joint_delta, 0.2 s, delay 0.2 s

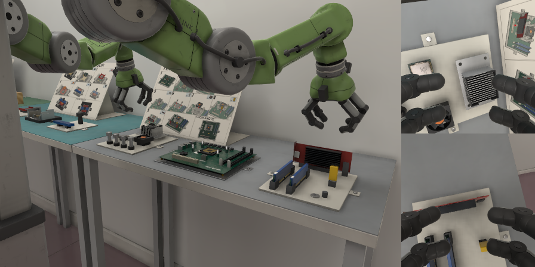R joints 17 -20 72 57 152 102 -129, 567 -335 1021, 42 -7 -91, -17 -99 0, 45, tips 18 -34 136, 18 27 131, -18 27 131, -18 -27 131. L joints 19 -19 75 49 148 108 -65, 541 343 999, 28 5 -96, 94 -20 27, 44, tips 18 30 132, 18 -30 131, -18 -30 131, -18 30 131. Torso joints 828. Base. Camera -232 -488 1192, 79 56 -25, 58 -82 1

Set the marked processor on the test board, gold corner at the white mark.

R500500498500501497501491t500502497i500496500m500496500r500504500 L508533461500465563867498t500498499i500503500m500503500r500497500 T502 B500500500
